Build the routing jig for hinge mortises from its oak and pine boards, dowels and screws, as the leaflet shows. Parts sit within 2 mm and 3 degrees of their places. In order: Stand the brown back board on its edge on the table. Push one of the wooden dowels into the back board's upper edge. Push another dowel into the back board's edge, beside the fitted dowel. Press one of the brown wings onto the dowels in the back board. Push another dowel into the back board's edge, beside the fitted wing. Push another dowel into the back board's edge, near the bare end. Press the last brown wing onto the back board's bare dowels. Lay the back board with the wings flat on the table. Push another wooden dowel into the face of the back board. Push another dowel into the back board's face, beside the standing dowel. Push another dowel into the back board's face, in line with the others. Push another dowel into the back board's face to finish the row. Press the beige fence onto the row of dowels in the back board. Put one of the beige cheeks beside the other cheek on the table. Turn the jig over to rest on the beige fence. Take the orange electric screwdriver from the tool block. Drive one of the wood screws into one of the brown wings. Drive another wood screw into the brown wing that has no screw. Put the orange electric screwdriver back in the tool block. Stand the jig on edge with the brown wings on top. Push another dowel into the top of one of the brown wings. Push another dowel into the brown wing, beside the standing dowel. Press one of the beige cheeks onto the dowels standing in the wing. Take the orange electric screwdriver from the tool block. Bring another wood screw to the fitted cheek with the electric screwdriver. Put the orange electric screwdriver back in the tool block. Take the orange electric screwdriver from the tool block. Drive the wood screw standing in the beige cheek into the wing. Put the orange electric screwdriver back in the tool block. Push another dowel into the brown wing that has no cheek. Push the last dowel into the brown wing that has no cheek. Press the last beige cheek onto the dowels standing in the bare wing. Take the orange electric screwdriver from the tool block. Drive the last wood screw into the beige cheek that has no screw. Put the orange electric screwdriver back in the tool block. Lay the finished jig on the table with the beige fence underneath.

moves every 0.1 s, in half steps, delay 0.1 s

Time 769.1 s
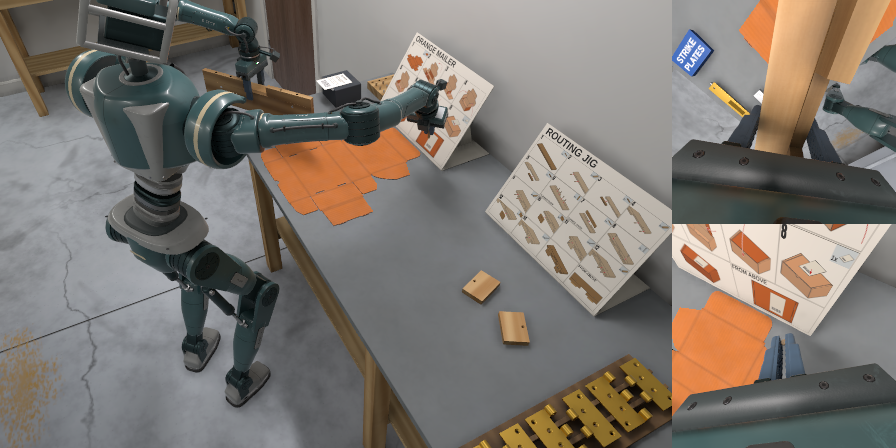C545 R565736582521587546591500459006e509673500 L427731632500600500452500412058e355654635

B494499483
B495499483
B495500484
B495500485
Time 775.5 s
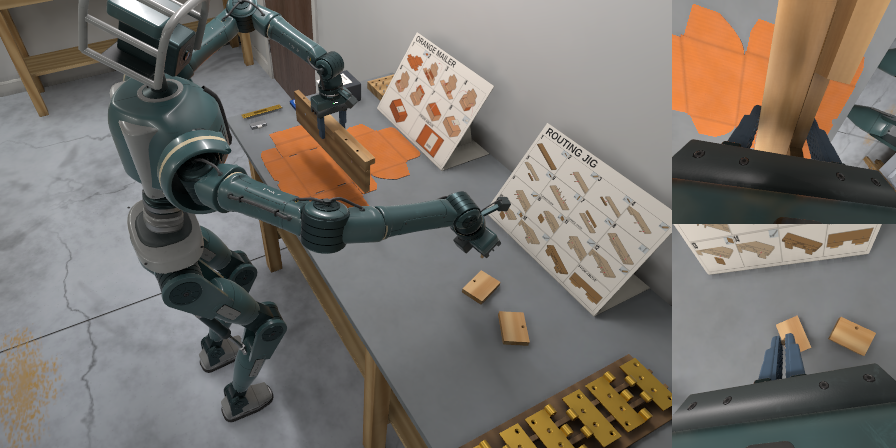C545 R582736459542586528556500417006e490673418 L491730574500600500413500451058e430654614

B501496484
B501496485
B501496486
B501497488
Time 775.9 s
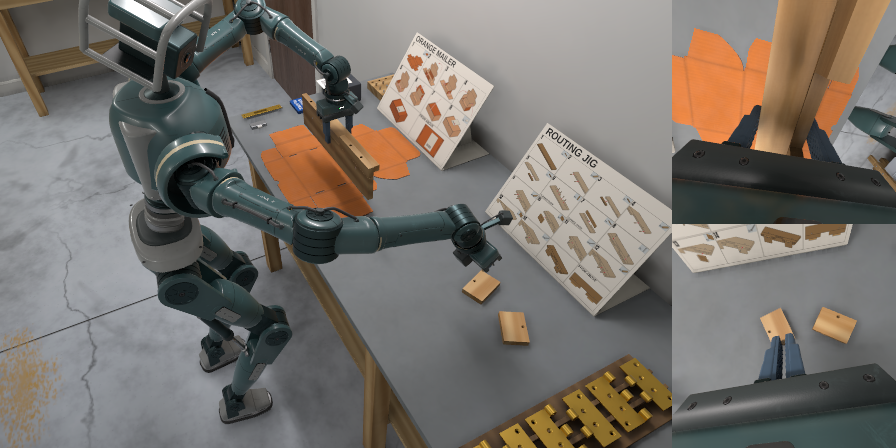C545 R580736447543586526552500414006e487673412 L496731567500600500411500455058e437654610

B501497490
B501498492
B500498494
B500499496
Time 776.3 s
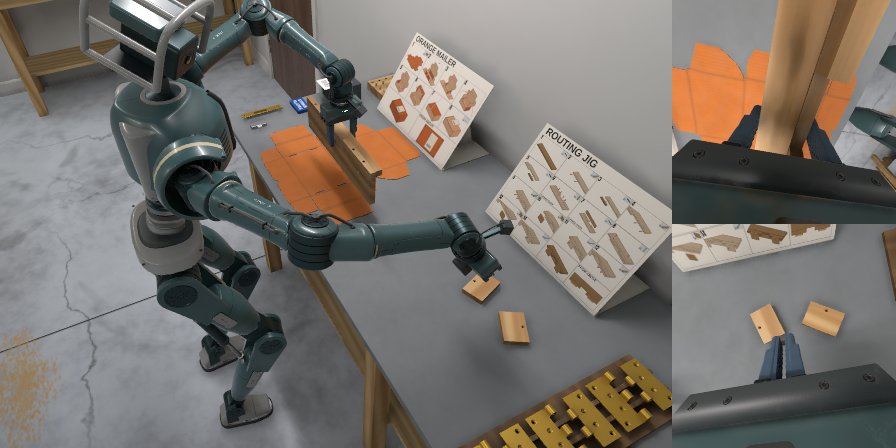C545 R579736442544586525549500413006e485673408 L498731563500600500409500458058e441654608

hold
B500500499
B500499498
B501499495
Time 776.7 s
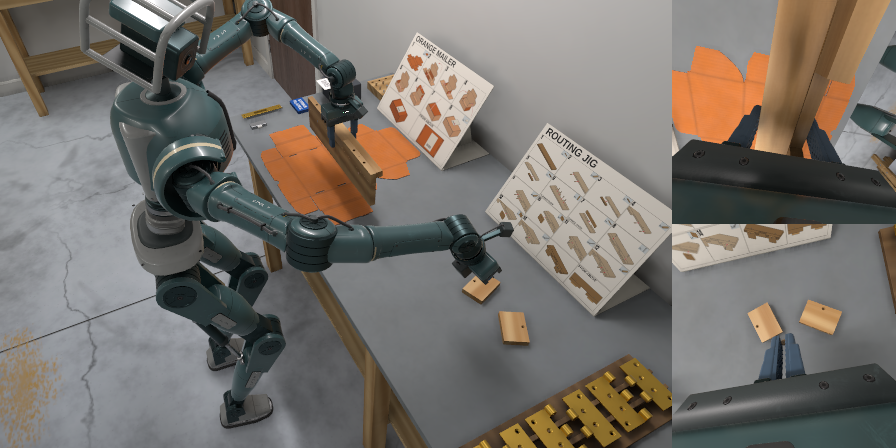C545 R579736440544587524549500413006e484673407 L498731562500600500409500458058e442654607

B501498493
B501498492
B500497490
B501497488
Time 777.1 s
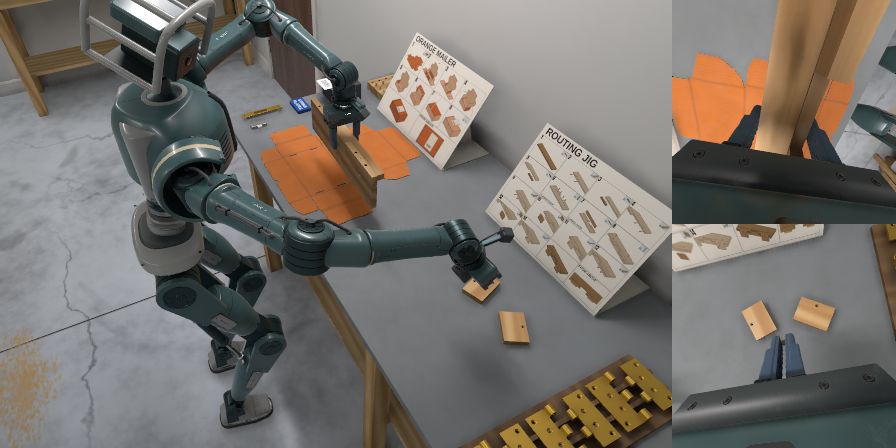C545 R578736436544587524547500412006e483673405 L500731560500600500408500460058e444654606

B501496487
B501496486
B501496485
B501496484
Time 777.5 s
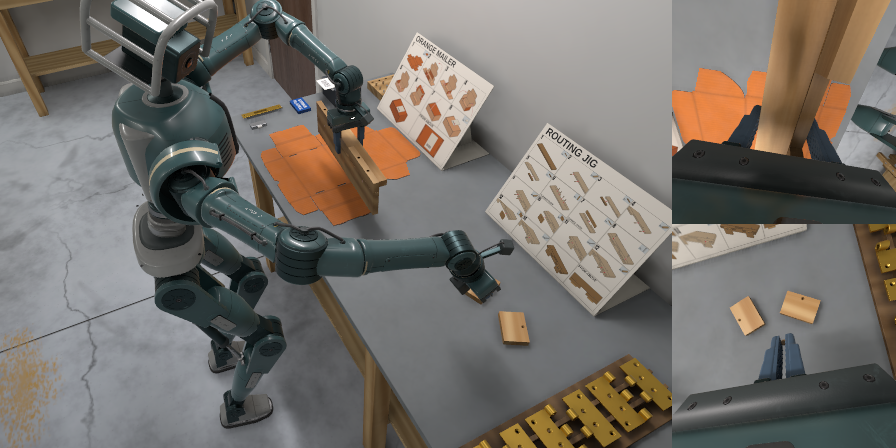C545 R576736426545586522543500410006e480673400 L503731554500600500407500464058e449654602

B501495483
B501495483
B502495482
B502495482
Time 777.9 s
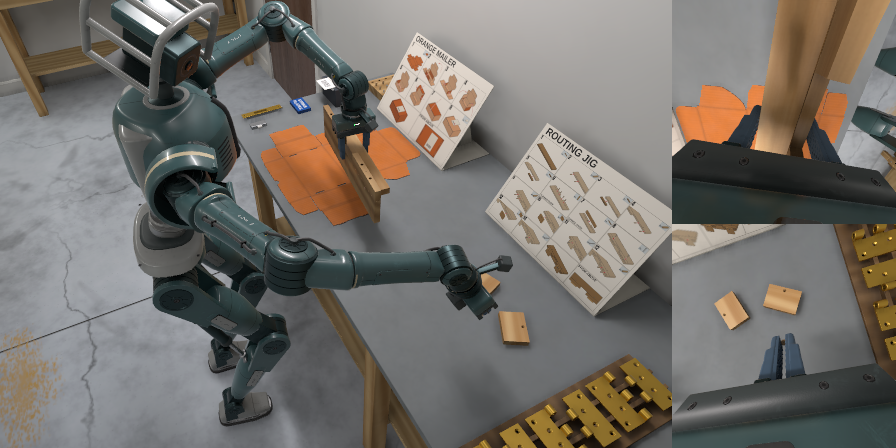C545 R573736416546586519539500408006e476673394 L507731546500600500405500469058e455654598

B502495482
B501495483
B501495483
B501495484
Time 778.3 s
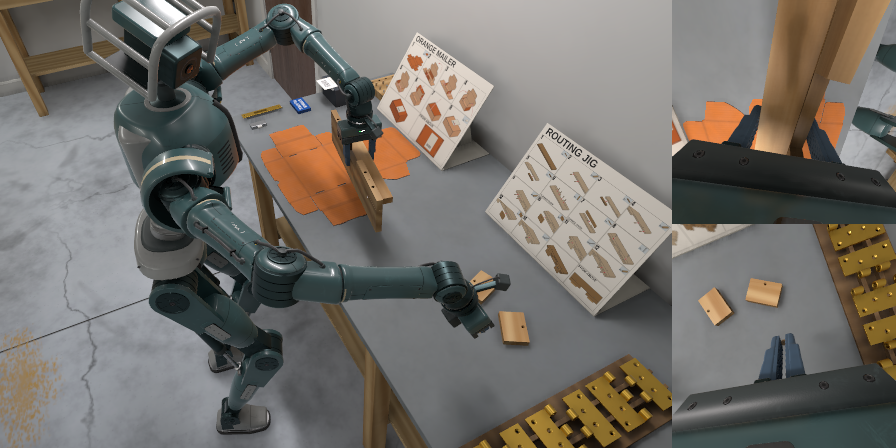C545 R570736405547586517534500406006e471673388 L510731539500600500404500474058e461654593

B501496484
B501496486
B501497487
B501497488
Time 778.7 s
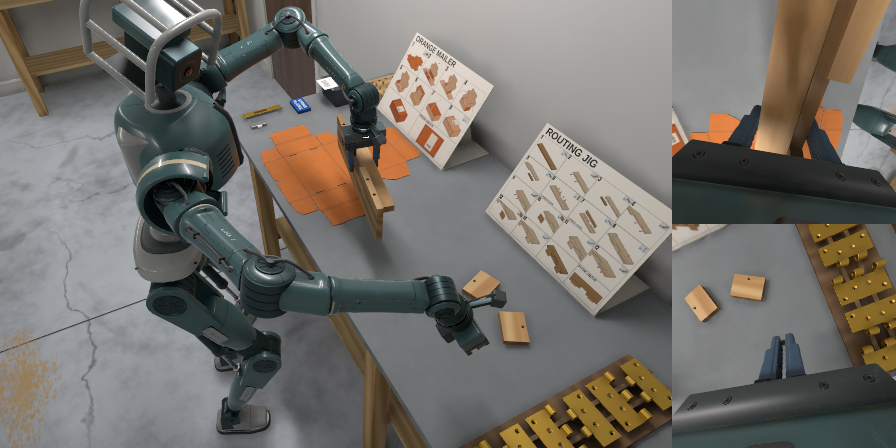C545 R566736395548586515530500404006e467673383 L512731532500600500402500478058e466654588

B501497490
B501497492
B500498494
B500499495
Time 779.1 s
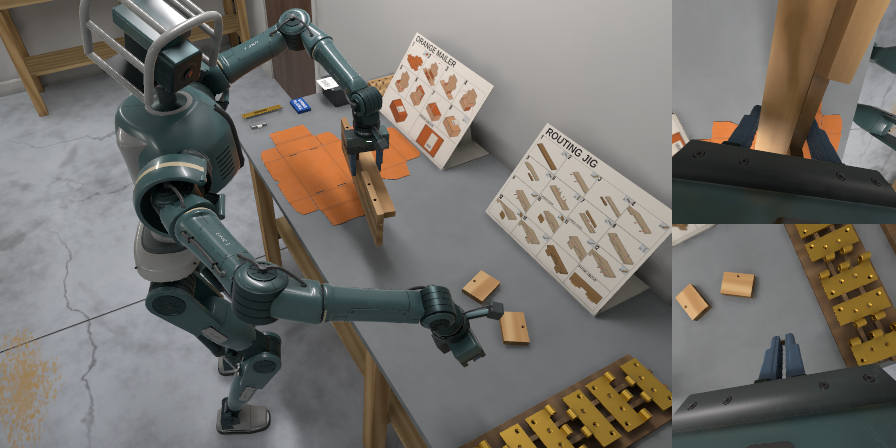C545 R564736390548586514527500404006e464673380 L514731528500600500402500480058e469654585

hold
B500500499
B500500499
hold
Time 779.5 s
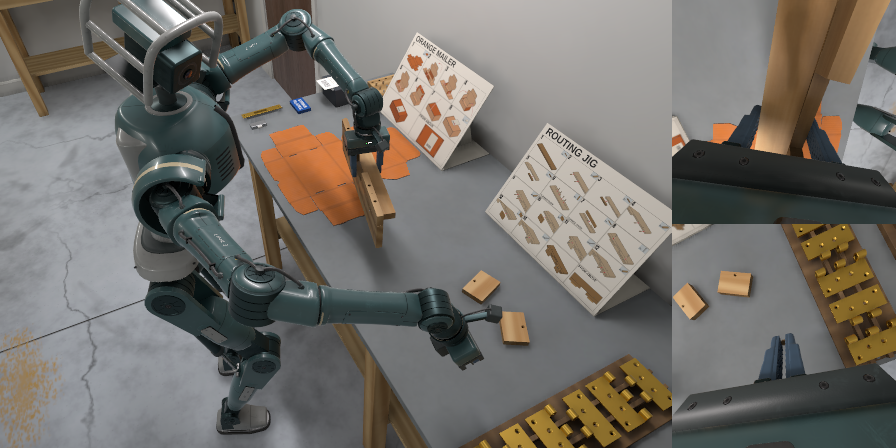C545 R563736388548587513526500403006e463673379 L514731527500600500402500481058e470654584

hold
hold
L500500500500500500500
hold
L507504494500506500500
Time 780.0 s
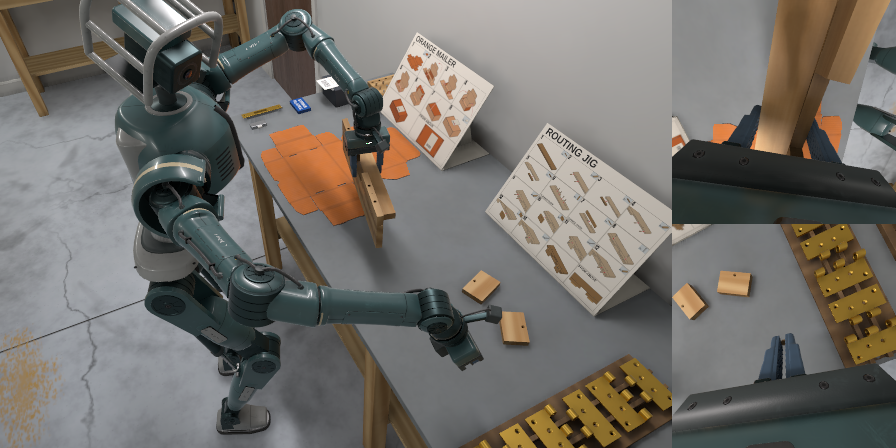C545 R563736388548586513526500403006e463673379 L514731526500600500402500481058e470654583

L521510487498516500500
L540522476498526500500
L556532466500534500500
L566538459500542500500
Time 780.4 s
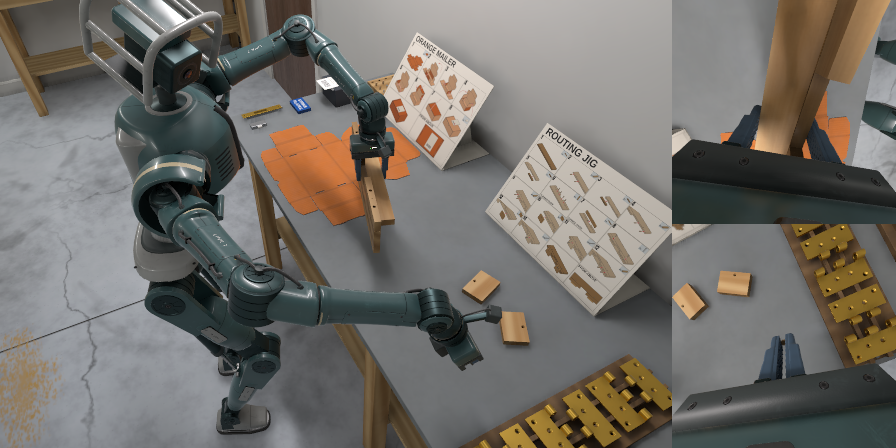C545 R563736388549586513526500403006e463673379 L519734524500600500400500492058e473658580

L574542456500548500500
L570548458500550498500
L561558465500548498500
L543560475500540498500
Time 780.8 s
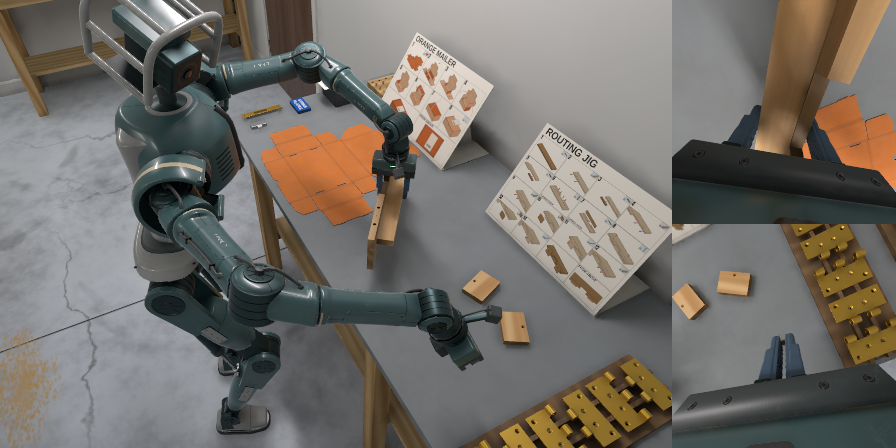C545 R563736388549587513526500403006e463673379 L532742517499600501402499522058e479670564

L523554486500532500500
L511544493500520500500
L504540499500510500500
L500530500
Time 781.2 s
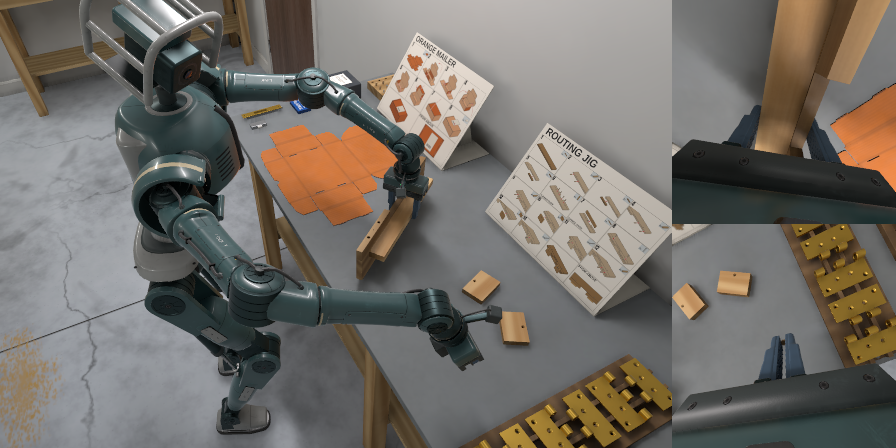C545 R563736388548587513526500403006e463673379 L539755512500600501412500548058e480681553

L498514500
hold
hold
hold
hold
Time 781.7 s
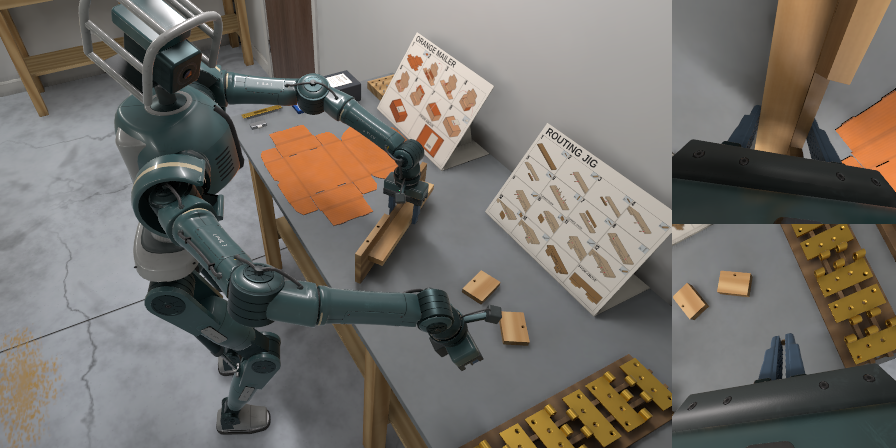C545 R563736388549586513526500403006e463673379 L540759512500600500413500550058e480684552

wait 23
R488496526499490502500
R471494552497480505500
R457490578496470507500
R450488592496464507500
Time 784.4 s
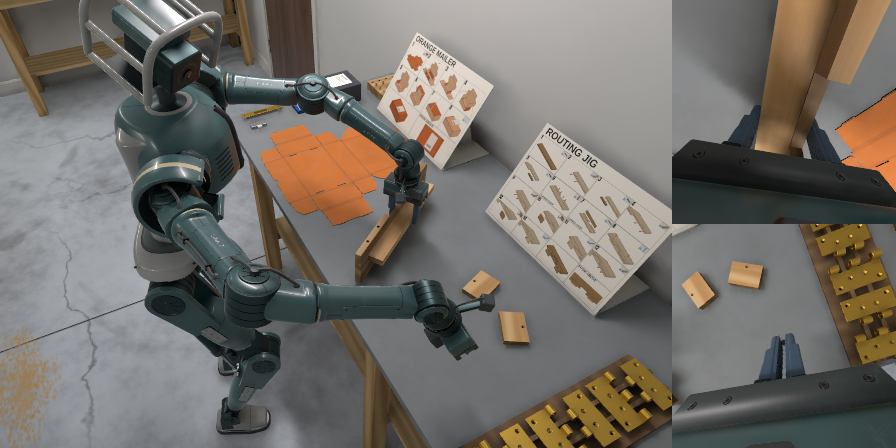C545 R560735393546587515533499405006e461672378 L540759512500600500413500550058e480684552

R448488599496460507500
R444488602496458507500
R444486602498458507500
R446486601499458506500e505488505
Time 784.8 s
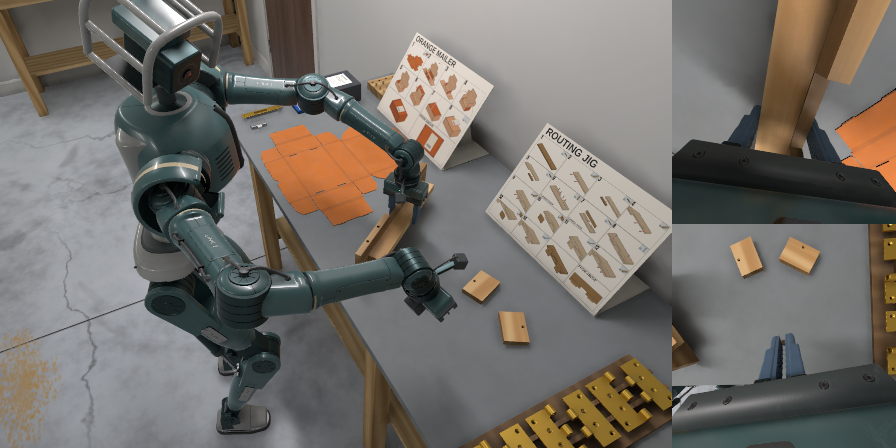C545 R547732416535590524561498420006e459670376 L540759512500600500413500550058e480684552

R445486604501458504500e510488508
R446486601501458504500e513486511
R444486602501458504500
R445488604502458501500
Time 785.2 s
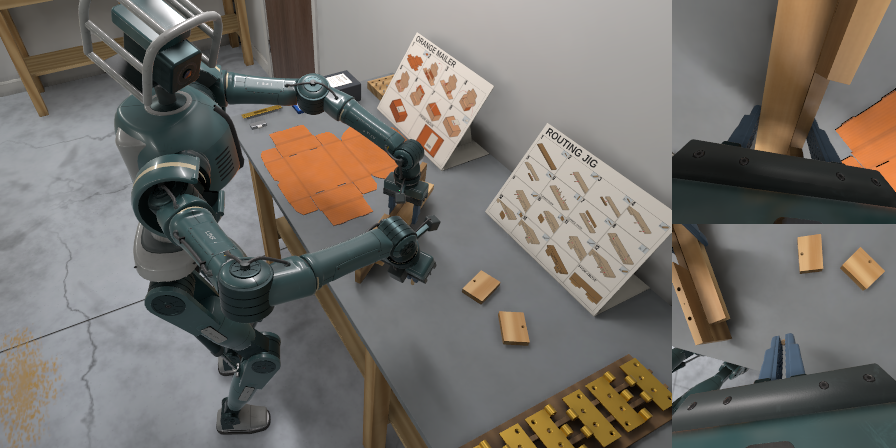C545 R535729437524591533582500443006e460668377 L540759512500600500413500550058e480684552

R445486604504458501500
R444486602506458501500
R444486602506458501500
R446490599506460499500
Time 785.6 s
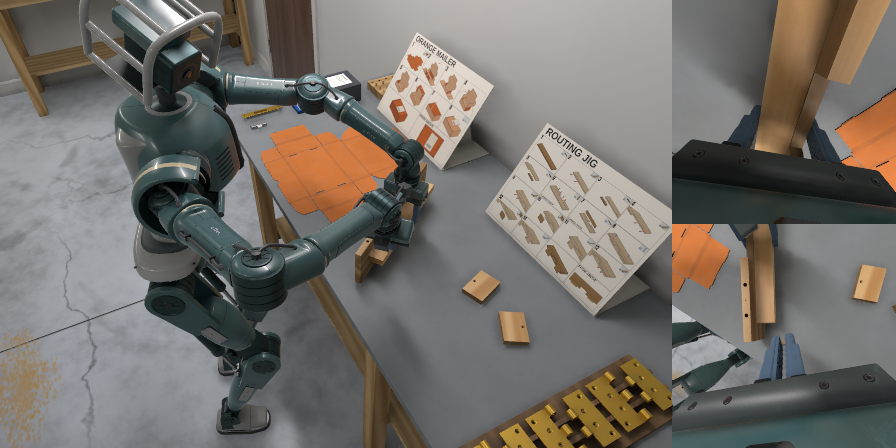C545 R523726459512590541595501470006e465666381 L540759512500600500413500550058e480684552

R453508587508462498500e532496529
R463528569508466498500
R477544541506476499500
R490544517504486499500
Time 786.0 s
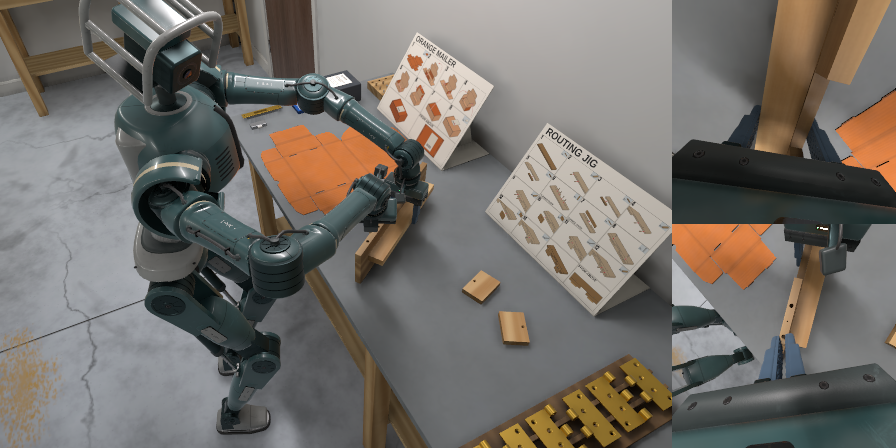C545 R514729475502588547600500496006e471666388 L540759512500600500413500550058e480684552

R499530502502494500500
R500510500502498500500
hold
hold
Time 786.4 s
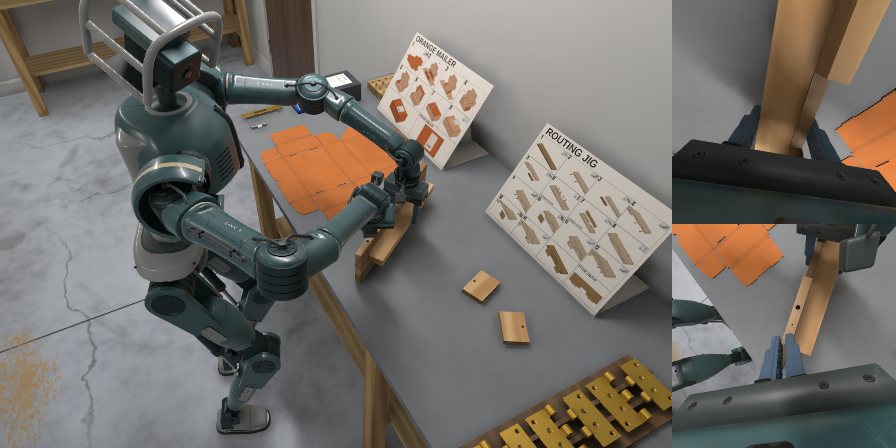C545 R513734477500587549600500500006e473669389 L540759512500600500413500550058e480684552

hold
R500510498
R499518496
R500520498
R502514500
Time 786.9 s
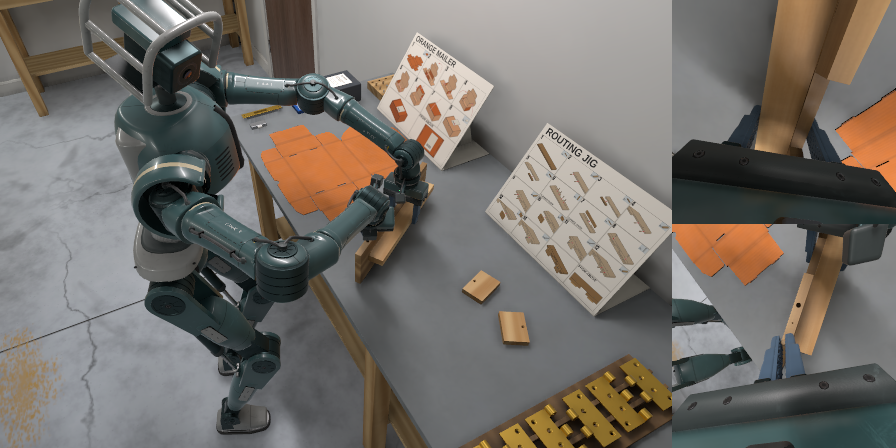C545 R513737476500587549600500500006e473670389 L540759512500600500413500550058e480684552

R501510504
R501508506
R501508504
R500508500
